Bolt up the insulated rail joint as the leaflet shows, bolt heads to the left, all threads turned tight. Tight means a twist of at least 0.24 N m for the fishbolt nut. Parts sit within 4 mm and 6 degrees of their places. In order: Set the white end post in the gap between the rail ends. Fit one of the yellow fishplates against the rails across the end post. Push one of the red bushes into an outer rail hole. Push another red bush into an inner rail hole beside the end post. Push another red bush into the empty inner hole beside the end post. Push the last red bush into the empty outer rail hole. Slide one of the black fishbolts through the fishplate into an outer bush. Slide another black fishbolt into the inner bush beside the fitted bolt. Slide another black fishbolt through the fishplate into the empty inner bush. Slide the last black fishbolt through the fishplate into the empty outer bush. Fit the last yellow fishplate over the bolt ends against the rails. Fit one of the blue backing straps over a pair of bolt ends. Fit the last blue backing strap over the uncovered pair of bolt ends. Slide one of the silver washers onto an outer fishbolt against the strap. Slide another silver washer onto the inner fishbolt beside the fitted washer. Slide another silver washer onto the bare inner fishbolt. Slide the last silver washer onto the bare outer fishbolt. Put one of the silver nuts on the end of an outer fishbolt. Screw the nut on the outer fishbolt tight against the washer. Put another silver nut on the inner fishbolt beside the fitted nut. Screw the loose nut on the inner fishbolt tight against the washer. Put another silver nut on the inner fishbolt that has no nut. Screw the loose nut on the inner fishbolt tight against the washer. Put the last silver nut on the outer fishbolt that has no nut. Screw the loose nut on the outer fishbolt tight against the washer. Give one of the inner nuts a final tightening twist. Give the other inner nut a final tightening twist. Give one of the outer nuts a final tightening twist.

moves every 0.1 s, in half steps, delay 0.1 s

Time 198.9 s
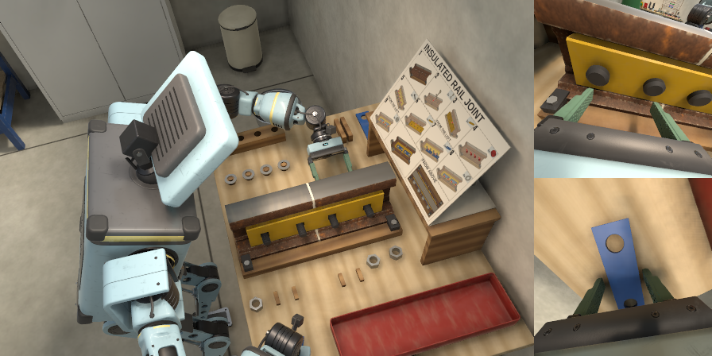C552 R480828339500600500599500487066e437746281 L520804475522542412403501476100e433770540

R500504500500500500469
hold
hold
hold
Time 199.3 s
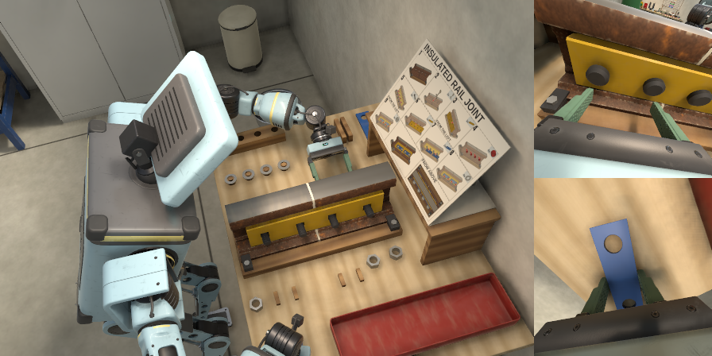C552 R480828339500600500599500487050e437746281 L520804475522542412403501476100e433770540

hold
hold
R510466521508506506500
R523430544516514515500
R535426568522522526500e557482522
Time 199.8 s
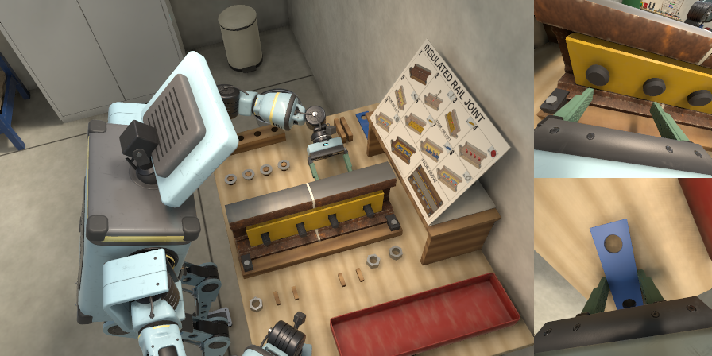C552 R482824342496600504599504484050e438746281 L520804474522542412403501476100e433770540

R543440582528526532500e576476535
R549446590529528533500e574484539
R548450591530530532500e569490543
R546454592532530533500
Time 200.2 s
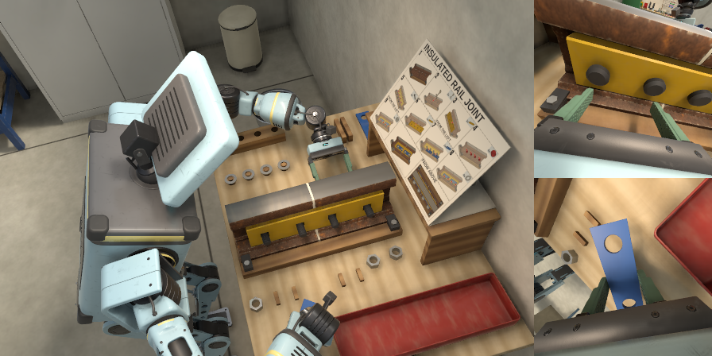C552 R491811359476593526589532468050e452742288 L520804475522542412403500476100e433770540

R548456591532530533500
R549460593529530533500
R552464593529528533500
R552472593532528533500
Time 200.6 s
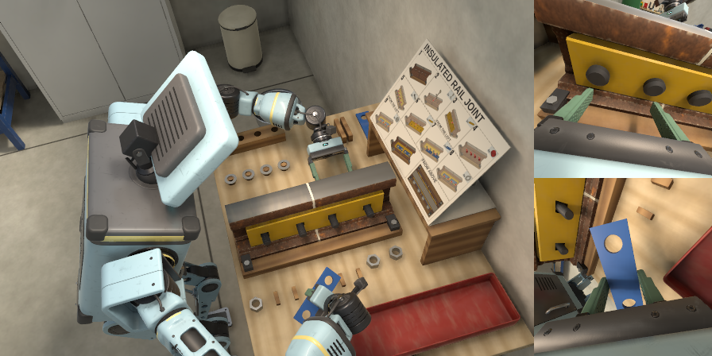C552 R502803380463577553569560460050e465742298 L520804475522542412403500476100e433770540

R555478593532530533500e546524553
R556482592532530533500e543530555
R558488593530530532500
R558492593529530533500 L500500500
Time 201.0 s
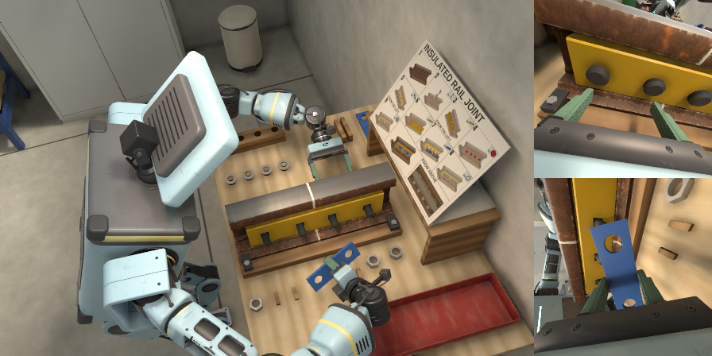C552 R514798400461552576543583465050e476748310 L520804475522542412403501476100e433770540

R559494592530530535500
R560494593532530533500
R558500590530528532500
R537518576523520523500
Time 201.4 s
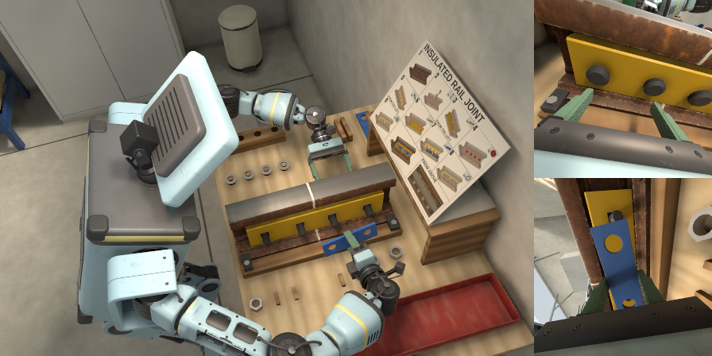C552 R527798420470524593513597479050e483759325 L520804475522542412403501476100e433770540

R514534559511512512500
R502526533504506505500
hold
hold
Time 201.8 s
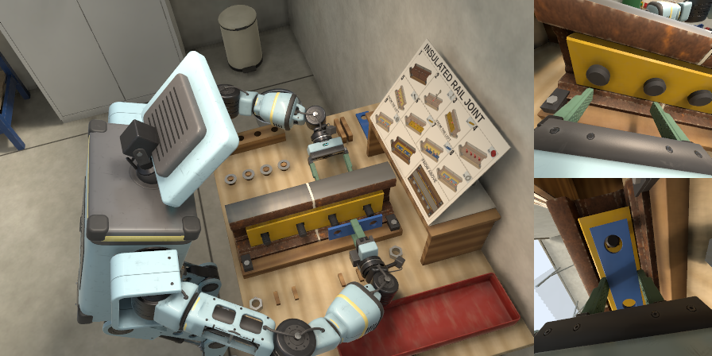C552 R531803431477514596503599486050e485769336 L520804475522542412403500476100e433770540

hold
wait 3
R498496501
R498496501503500500500
hold
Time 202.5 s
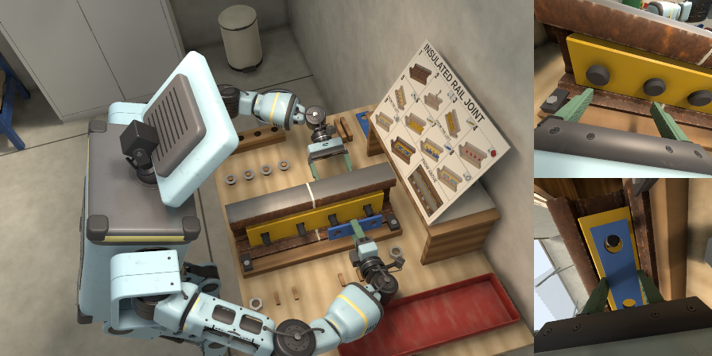C552 R530803431477515596503599486050e485769336 L520804475522542412403500476100e433770540

hold
R501498510499500498500 L502498487
R500498521497498500500 L506498473
R498496525 L506498473
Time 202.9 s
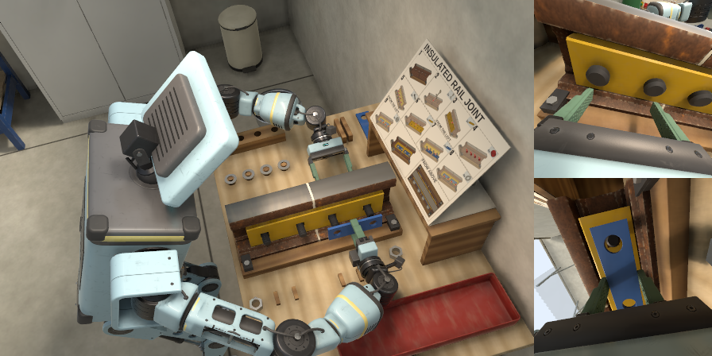C552 R530803432477514596504599486050e485769336 L520804474522542412403501476100e433770540

R497498521500500500500 L506500479
L504500483
L504500483
hold
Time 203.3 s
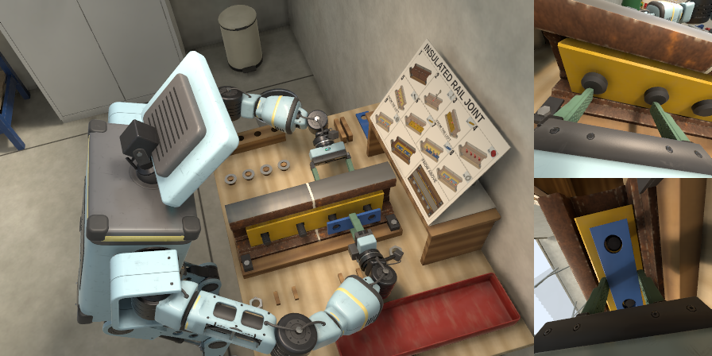C552 R530803436476515596504599485050e486769339 L521804469522542412403500476100e435770538

hold
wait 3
R500498497
hold
hold
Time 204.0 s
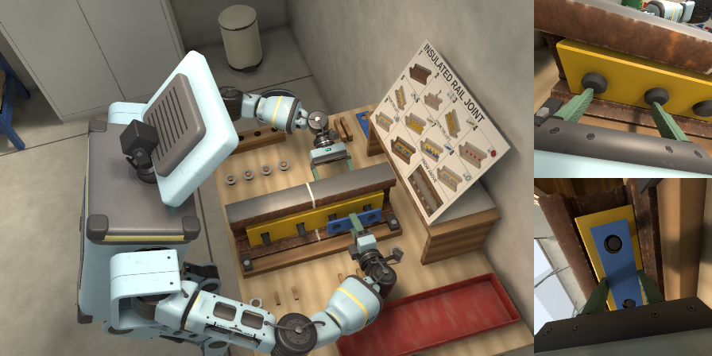C552 R530803436476515596504599485050e485769339 L522804469521543412403501477100e436770538

hold
R496498514508500501500e502504511
R492498531517500504500
R489496539518500505500
R491496535517500504500
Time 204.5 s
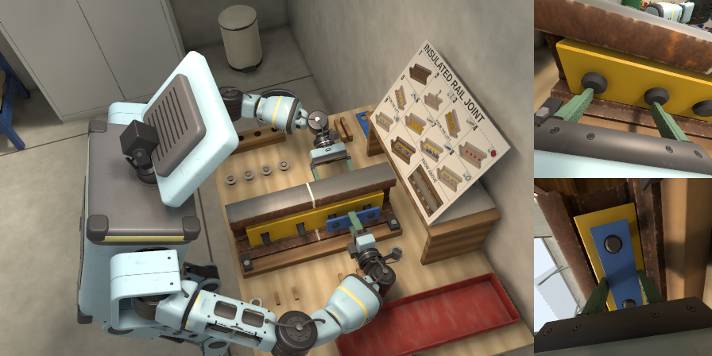C552 R529803439476510597503600490050e486770342 L521804469521543412403501477100e436770538

R496498520511500504500
R498500507504500502513 L499498498
L486496539505498503500e483480526
L473496590514494507495
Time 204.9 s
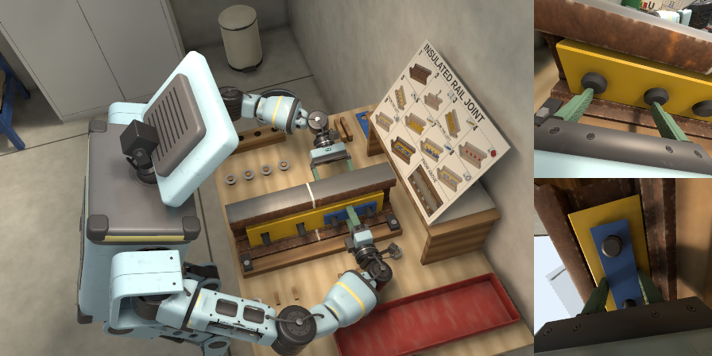C552 R528803444475502597500600498055e485774346 L521804469521542412403501477100e436770538

L463498622525492510500
R498502501500500500500 L459504623532492515496
L459506621536490517500
R500500494 L458508622539490517495
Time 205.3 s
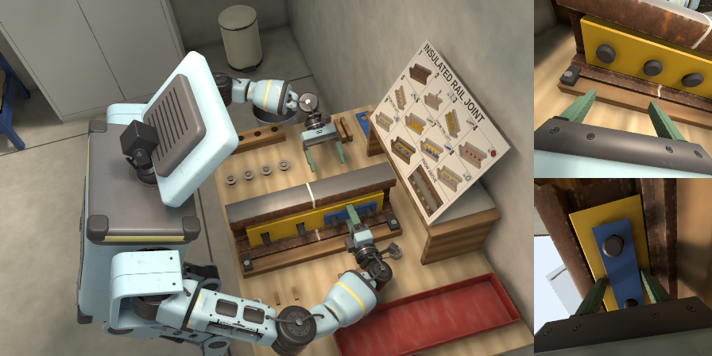C552 R528802444475502597500600498063e485774346 L514804491522558422404498472091e427762549

R502492469 L458508622539490517500e463452530
R498480443 L457508620536492517496e466456525
R477460438 L460506615534492515500
R450442446 L460506609534492515495
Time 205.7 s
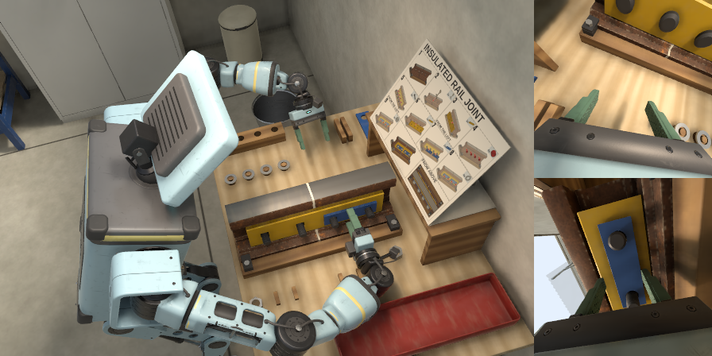C552 R528800438475502597500600498063e484773340 L505806518519580443407496463082e418752556

R434426446 L460502612534492515500
R429424443 L458504619536490517496
R427420441 L456504623537490515500
R426418443 L455504622539490517495
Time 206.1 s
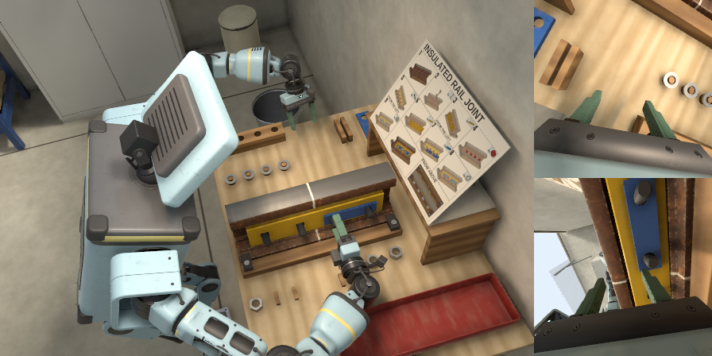C552 R515786425476502597500600498063e478765318 L497807543512594467410496456073e413747559

R426420443e446448420 L455504625537490518500e491480505
R426420443 L455502622536490517500e494482502
R426420443 L469500586526494512500
R426420443 L488500535512498505500
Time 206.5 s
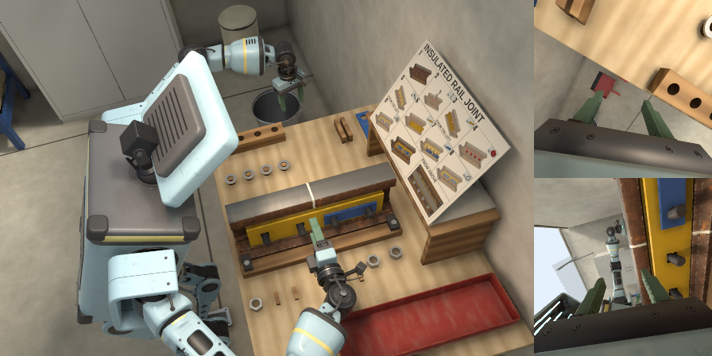C552 R499768413476502597500600498063e466754300 L487808571502600494415499448068e410743560

R427422441
R429422443
R449444460
R478478484
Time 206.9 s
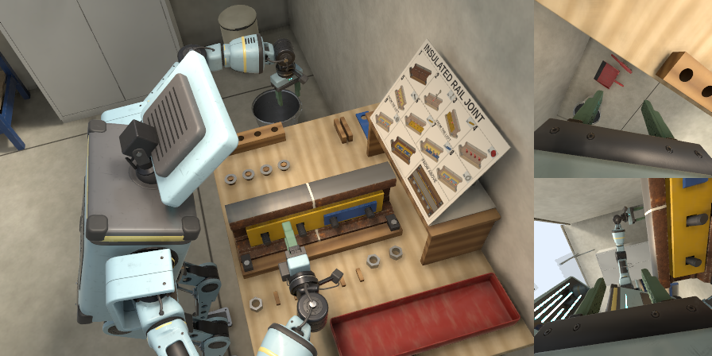C552 R483751400476502597500600498063e449746286 L485808575500600500415500447068e410743560

R499496498
hold
L500500500
hold
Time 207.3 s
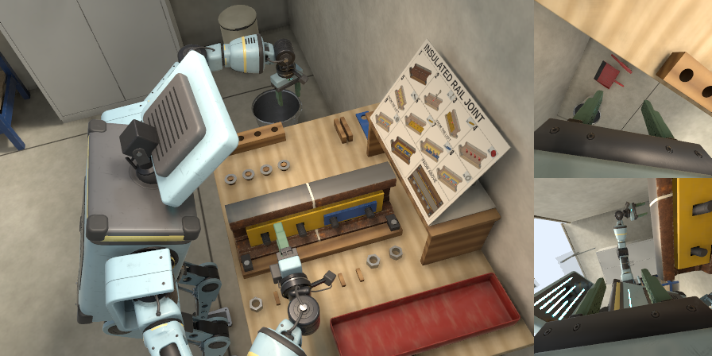C552 R481748398476501597500600499063e446745285 L486808575500600500415500447068e410743560

hold
R501502502
hold
hold
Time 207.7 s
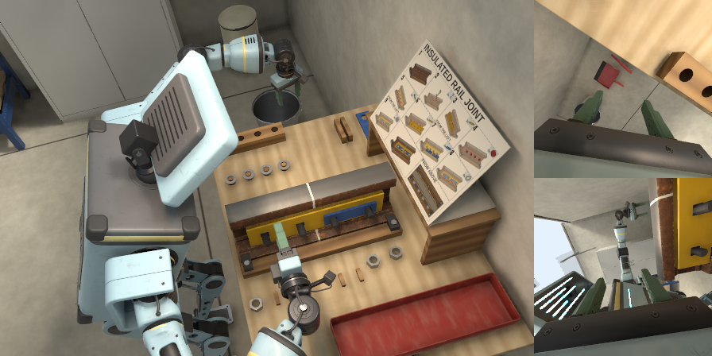C552 R481748398476501597500600499063e446745285 L485808575500600500415500447068e410743560

hold
B503503494
B511508480
B521515463
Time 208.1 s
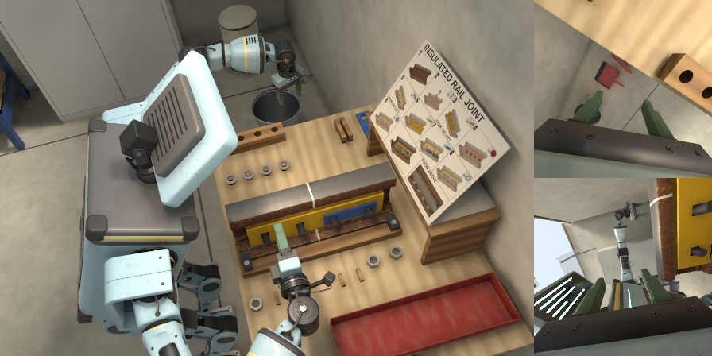C552 R481748397477501597500600499063e445745285 L488807574500600500414500448068e411743560

B530522448
B536526439
B537526436
B536525438
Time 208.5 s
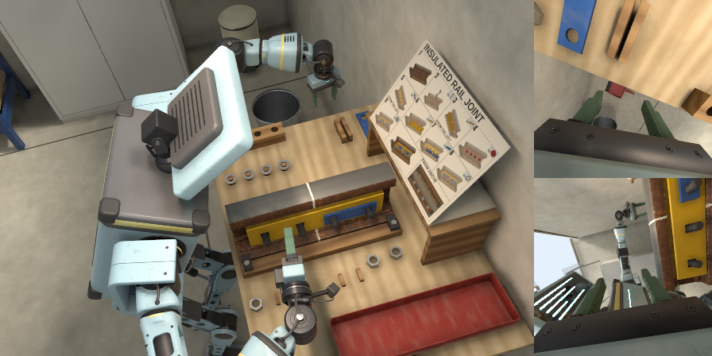C552 R488748394493501600500600499063e435745288 L523808567500600500407500463068e441743565

B531522445
B524517458
B514510474
hold
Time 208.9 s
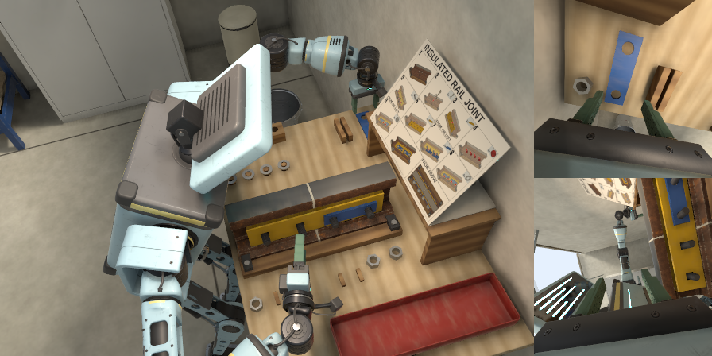C552 R494748389508501600500600499063e425745292 L555808555500600500403499477068e476743565

hold
hold
hold
hold
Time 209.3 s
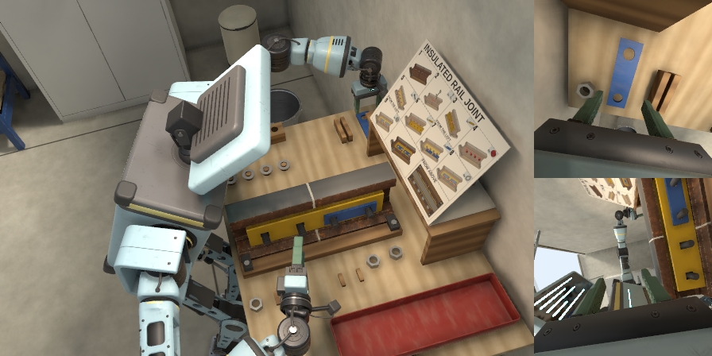C552 R493748388509501600500600499063e423745293 L555807554500600500402500478068e479743564

R501500502
hold
hold
hold
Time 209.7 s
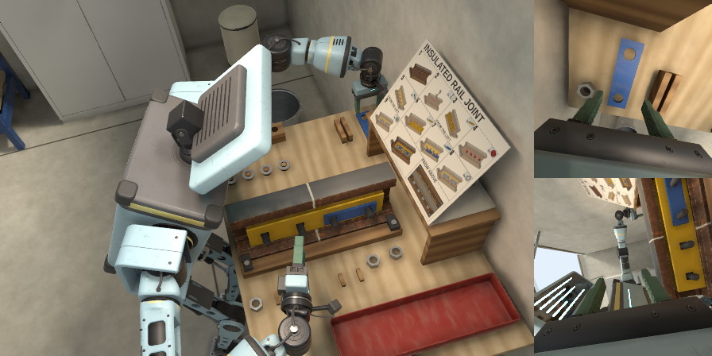C552 R493748388509501600500600499063e424745293 L556808554500600500402500478068e479743564

L504536499500502500500
L507568496
L507574496500502500500
L506562498500502500500
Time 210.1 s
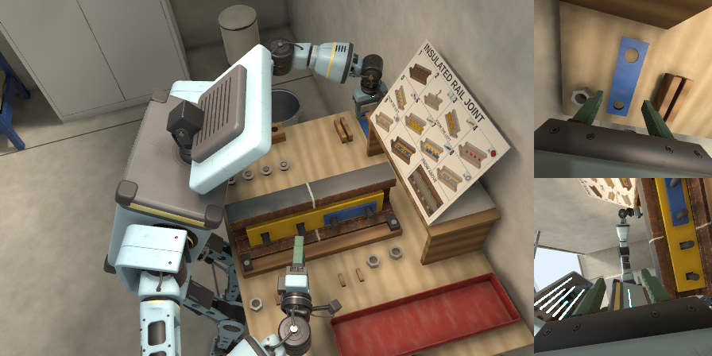C552 R493748389509501600500600499063e424745293 L557817553500600500402500479068e481746563

L502552499
L500542500
L500524500502500499500
hold
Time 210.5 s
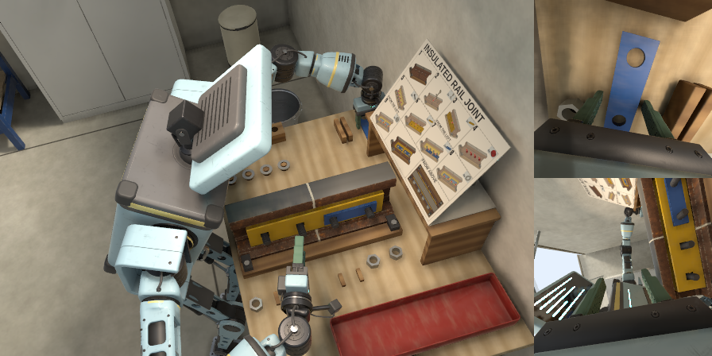C552 R493748389509501600500600499063e424745293 L557828553500600500402500480068e483751561

hold
L500502500498500501467
hold
hold
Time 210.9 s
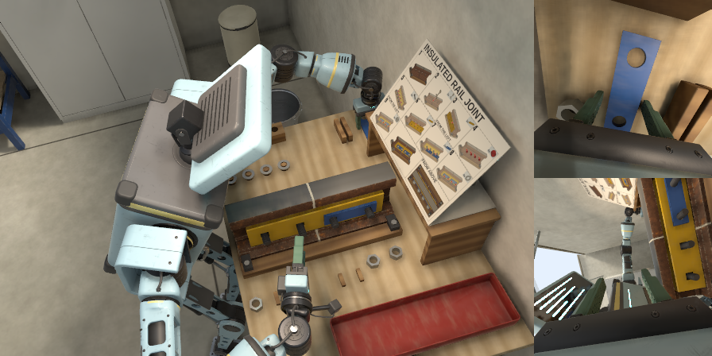C552 R493748388509501600500600499063e424745293 L557828553500600500402500480060e483751561

hold
hold
hold
R534494526 L474468491494496505500
R566488554 L443436481486490512500
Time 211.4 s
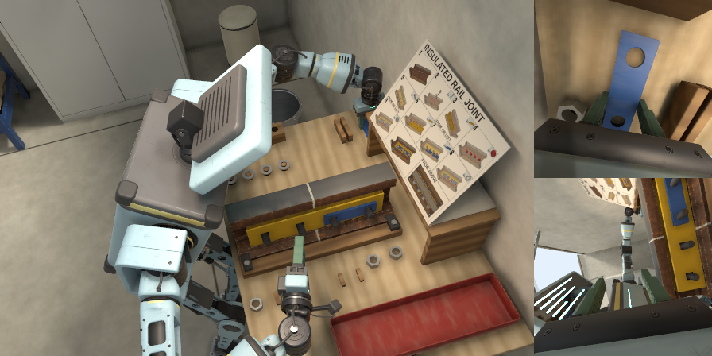C552 R494748389509501600500600499063e424745293 L556827553499600500402499480050e483751560

R576484566 L418434473479484518500
R578484565502502499503 L398448459473480524500
R578484562 L403444438470476526500
R577484563501502502500 L423432421468474528500e464482523
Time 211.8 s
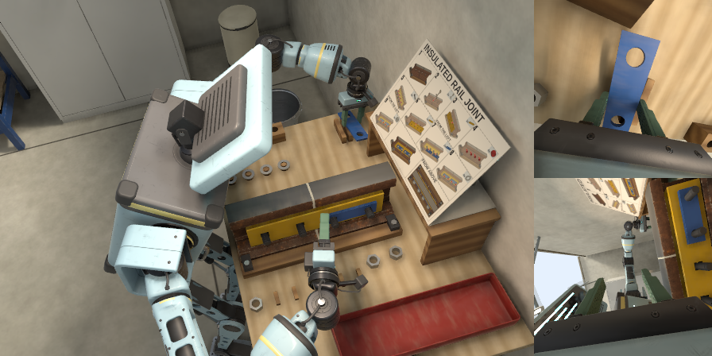C552 R511745403509501600500600499066e444747298 L537816546486598483407481469050e472747570

R578486562501504502500 L448424407468476528500e487482509
R574488557e576490550 L467418401467478526500e500488500
R546492537 L477414398469478525500e509490495
L479412397469478525500
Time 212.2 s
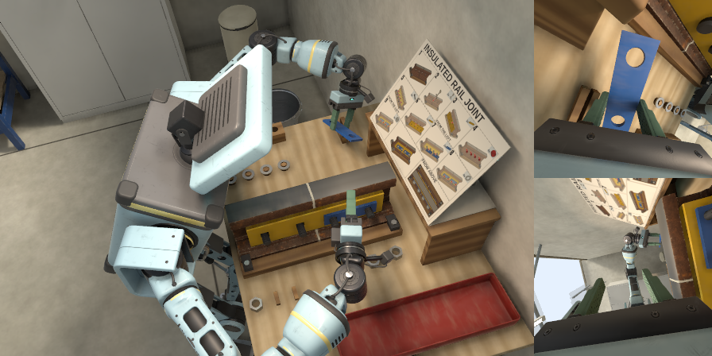C552 R527742416510500600500600500066e463746309 L527800526473587458420455460050e468744573

L477412398470478526500
L478412399471478525500
R500500500 L483414398470478524500
L486414396469478525500
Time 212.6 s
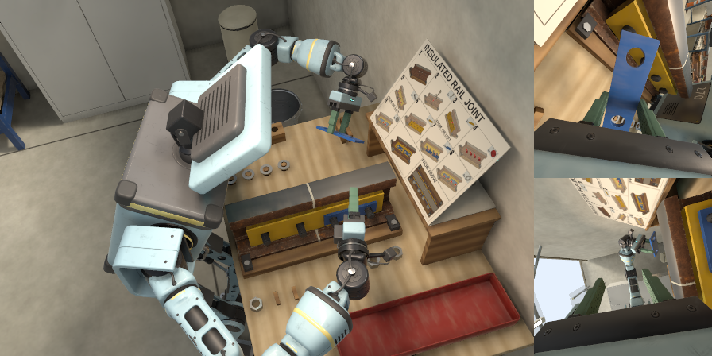C552 R527742416510500599500600500066e465746310 L522783504467570437437433459050e469743572

L489418393470478526500e512492492
L492420390470478526500e513492491
L496424389469476525500e516498488
L500430388469476525500e521502484
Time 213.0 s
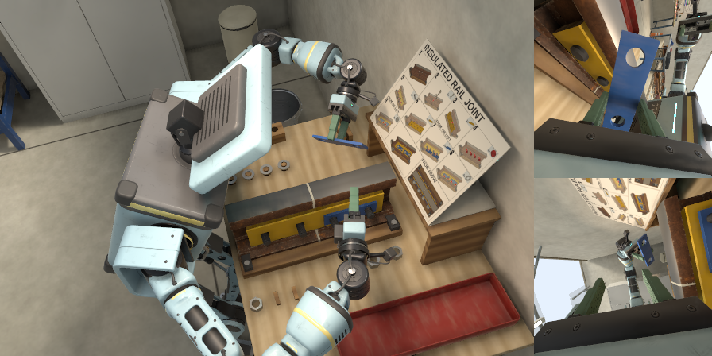C552 R527742416510500599500600500066e465746310 L519767481467548418459415467050e472742570

L505434387469478525500
L508438384470478524500
L511440384471478525500
L511440384471478525500
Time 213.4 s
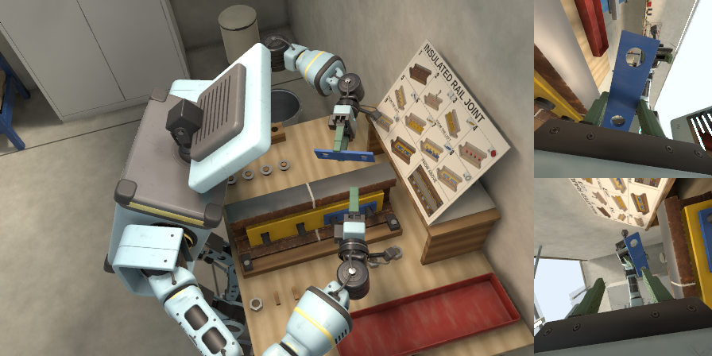C552 R527742416510500599500600500066e465745310 L520754457476524406480404481050e478743565

L512440386470476524500e542512460
L510444396472478522500
L506462437482486516500
L502480477
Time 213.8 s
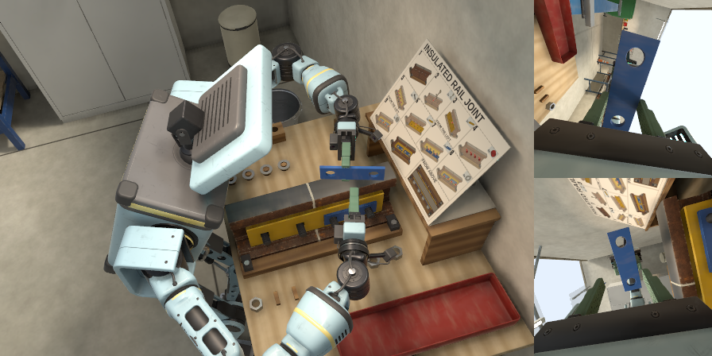C552 R527742416510500599500600500066e465746310 L522743434488502401499400498050e488747556

hold
hold
L500496500499500498500
hold
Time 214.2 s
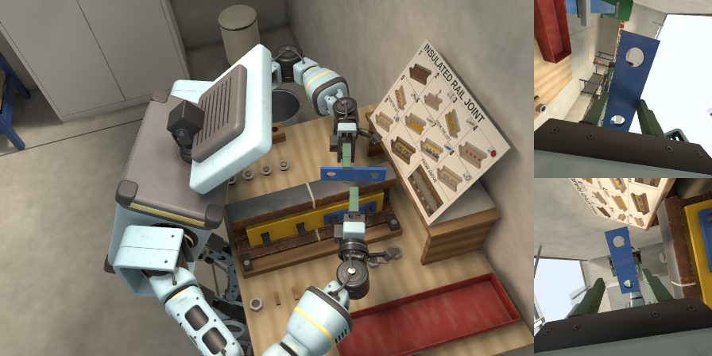C552 R527742416510500599500600500066e465746310 L522742433490500401501400499050e489747555

B497499502
B489495509
B477490519
L492496497499500498500 B465484529
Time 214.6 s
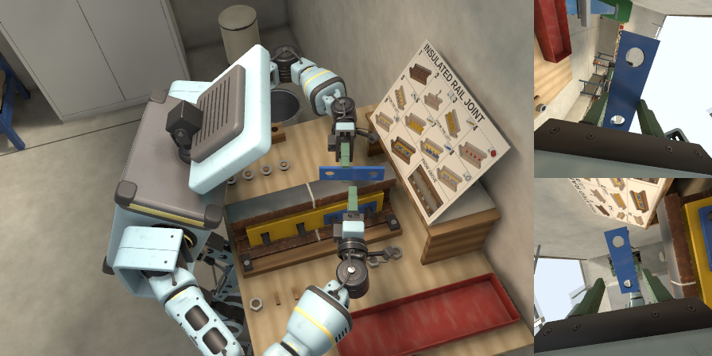C552 R526742418508500600499600500066e464746310 L521742434492500400501400500050e486747555

L489494496 B456479537
B449476543
B445474547
B444473549
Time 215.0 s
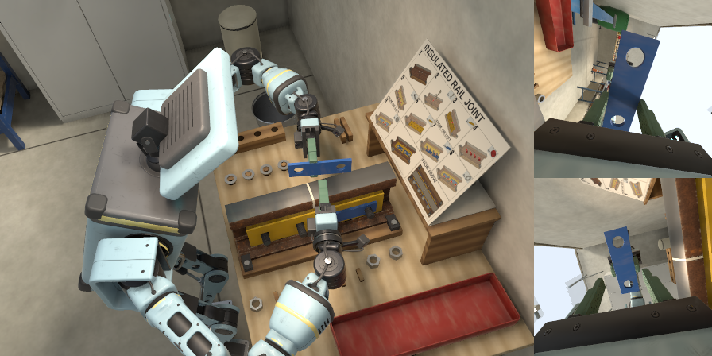C552 R506742424497500600500600500066e459746310 L499742440503500400500400500050e454747556

B445473548
B448475544
B454478539
B463483532
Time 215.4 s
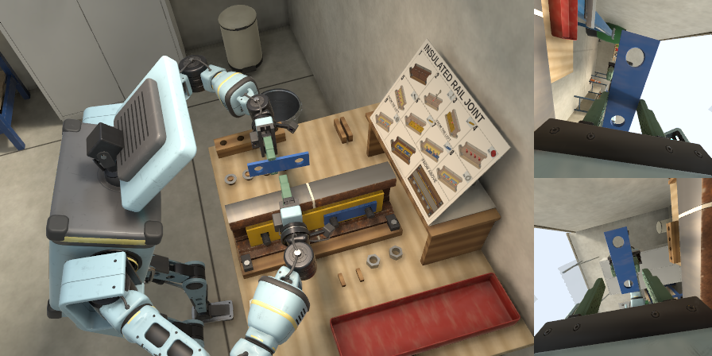C552 R482742429483500599500600500066e452746310 L473742443517500402500400500050e412747552

B473488523
B485493513
hold
hold
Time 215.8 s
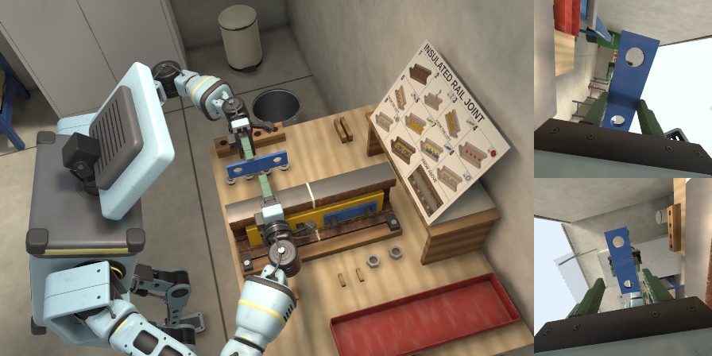C552 R472742430477500597500600500066e448746309 L461742444524500403500400500050e391747548

hold
hold
hold
hold
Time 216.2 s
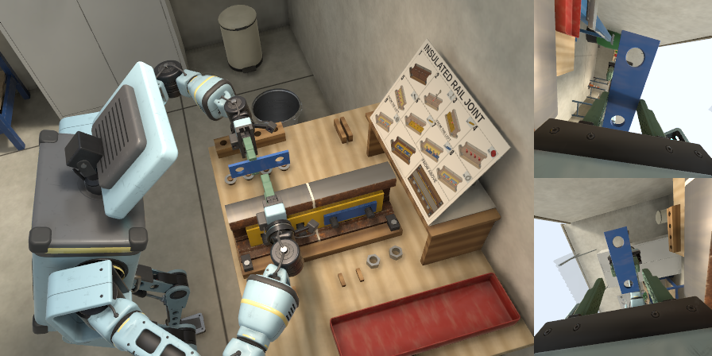C552 R473742430477500597500600500066e449746309 L463742444523500403500400500050e391747548

hold
R501538502 L500548503
R498576501 L499594498
R498594501 L504598478
